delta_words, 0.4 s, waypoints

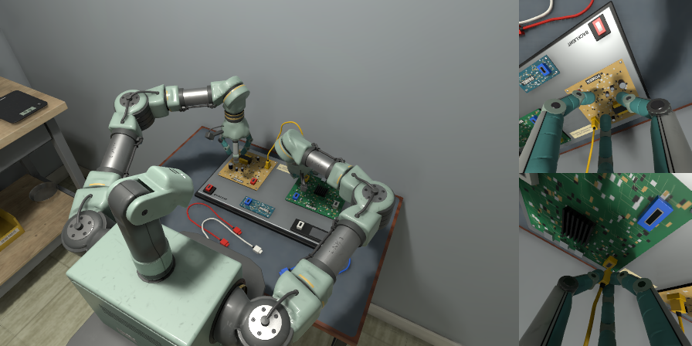R 167 819 831, 30 85 44, -87 6 48, 6, tips 0 -11 148, 6 9 146, -6 9 146. L -71 767 861, 0 100 0, -89 0 45, 36, tips 0 26 147, 23 -13 147, -22 -13 147. Base. Camera 1744, 1 71 71, 100 -1 0

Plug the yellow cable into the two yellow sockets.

R right 2 up 1 open 24t500539467i486472482m513472483 L right 0 tipaway 0 close 1t500500500i500500500m500500500 B500500500
